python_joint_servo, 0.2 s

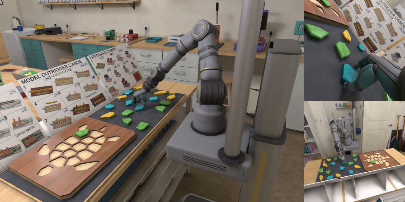R joints 71 35 49 121 8 8 -55, 467 -112 26, 0 0 -100, 97 25 0, 25, tips 13 12 104, 13 61 105, 5 36 58. Torso joints 505. Base. Camera -116 824 589, 43 -79 -44, -89 -46 -4
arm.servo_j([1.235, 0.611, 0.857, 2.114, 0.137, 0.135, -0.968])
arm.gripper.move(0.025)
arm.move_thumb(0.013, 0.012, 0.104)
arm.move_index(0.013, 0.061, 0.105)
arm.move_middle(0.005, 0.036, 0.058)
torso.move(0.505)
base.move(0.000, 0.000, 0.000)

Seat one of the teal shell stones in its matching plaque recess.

arm.servo_j([1.261, 0.565, 0.890, 2.118, 0.153, 0.171, -0.955])
arm.gripper.move(0.010)
arm.move_thumb(0.014, 0.026, 0.102)
arm.move_index(0.015, 0.048, 0.103)
arm.move_middle(0.005, 0.036, 0.056)
